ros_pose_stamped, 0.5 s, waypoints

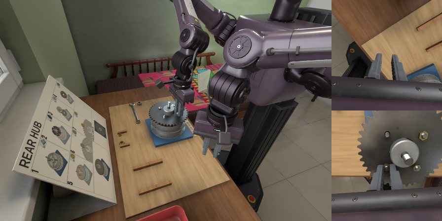R 389 -23 130, 0 0 -100, 9 -100 0, 12. L 399 217 168, 0 0 -100, 80 -60 0, 19. Base. Camera 633 459 552, -28 -74 -61, -94 34 2
right_pose: {position: {x: 0.3886, y: -0.0228, z: 0.1298}, orientation: {x: 0.999, y: 0.046, z: 0.002, w: 0.001}}
right_gripper: {position: 0.0122}
left_pose: {position: {x: 0.3989, y: 0.2167, z: 0.1679}, orientation: {x: 0.895, y: 0.446, z: -0.001, w: 0.000}}
left_gripper: {position: 0.0188}
base: {forward: 0.0000, left: 0.0000, turn_left: 0.000}

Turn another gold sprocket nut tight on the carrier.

right_pose: {position: {x: 0.3899, y: -0.0179, z: 0.1301}, orientation: {x: 0.875, y: -0.484, z: -0.001, w: 0.001}}
right_gripper: {position: 0.0069}
base: {forward: 0.0001, left: 0.0000, turn_left: 0.000}
